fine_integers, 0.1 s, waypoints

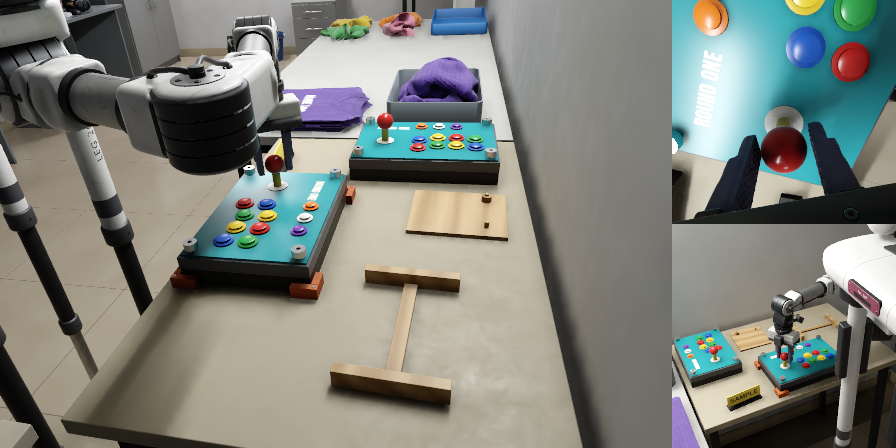R 465 239 98, 0 0 -100, -79 -62 0, 41. Base. Camera 881 -501 480, -32 79 -52, 94 34 -7
46478,23904,9846,28230,-13720,57,4140,0,0,0

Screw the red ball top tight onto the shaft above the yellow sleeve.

46435,23899,9895,28234,-13727,58,4240,-1,0,1
